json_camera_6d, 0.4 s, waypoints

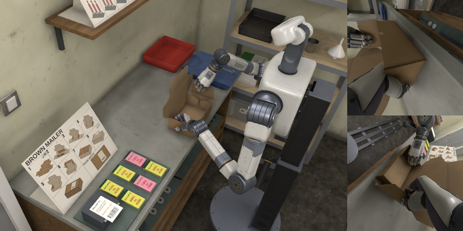R 161 -152 1924, -27 40 87, -52 70 -49, 0, tips 15 39 125, 21 51 125, 5 53 125, -12 52 122, -28 51 109. L 16 65 1829, -77 27 58, -35 58 -74, 6, tips 13 -37 123, 21 -58 124, 4 -59 124, -12 -59 121, -27 -58 109. Base. Camera 1346, 5 -72 -69
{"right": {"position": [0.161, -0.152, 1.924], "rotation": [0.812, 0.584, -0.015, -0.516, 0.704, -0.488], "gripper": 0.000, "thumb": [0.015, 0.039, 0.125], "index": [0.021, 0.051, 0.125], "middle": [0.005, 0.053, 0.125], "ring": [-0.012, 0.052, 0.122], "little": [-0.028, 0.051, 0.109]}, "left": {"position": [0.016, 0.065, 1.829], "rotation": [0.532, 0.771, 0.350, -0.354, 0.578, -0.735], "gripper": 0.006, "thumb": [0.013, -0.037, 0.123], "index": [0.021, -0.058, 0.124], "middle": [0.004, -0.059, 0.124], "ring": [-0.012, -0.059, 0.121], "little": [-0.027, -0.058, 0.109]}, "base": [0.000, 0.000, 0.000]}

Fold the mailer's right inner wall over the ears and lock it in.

{"right": {"position": [0.170, -0.159, 1.946], "rotation": [0.807, 0.591, -0.019, -0.499, 0.663, -0.558], "gripper": 0.000, "thumb": [0.020, 0.069, 0.110], "index": [0.020, 0.042, 0.121], "middle": [0.005, 0.049, 0.123], "ring": [-0.011, 0.046, 0.119], "little": [-0.029, 0.049, 0.109]}, "left": {"position": [0.015, 0.071, 1.835], "rotation": [0.506, 0.780, 0.369, -0.343, 0.574, -0.743], "gripper": 0.000, "thumb": [0.016, -0.047, 0.120], "index": [0.021, -0.053, 0.123], "middle": [0.004, -0.058, 0.123], "ring": [-0.012, -0.057, 0.121], "little": [-0.027, -0.058, 0.109]}, "base": [0.000, 0.000, 0.000]}
